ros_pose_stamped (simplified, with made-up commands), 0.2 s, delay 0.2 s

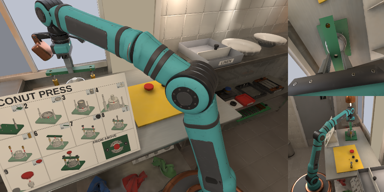R 685 468 192, 0 0 -100, -99 13 0, 32. Base. Camera 4 398 533, 70 -30 -64, -39 -92 1
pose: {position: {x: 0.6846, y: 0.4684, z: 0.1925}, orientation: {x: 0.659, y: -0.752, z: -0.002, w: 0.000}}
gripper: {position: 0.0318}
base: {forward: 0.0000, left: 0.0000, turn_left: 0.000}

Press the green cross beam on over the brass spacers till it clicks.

pose: {position: {x: 0.6848, y: 0.4690, z: 0.1830}, orientation: {x: 0.659, y: -0.752, z: -0.002, w: 0.000}}
gripper: {position: 0.0219}
base: {forward: 0.0000, left: -0.0001, turn_left: 0.000}
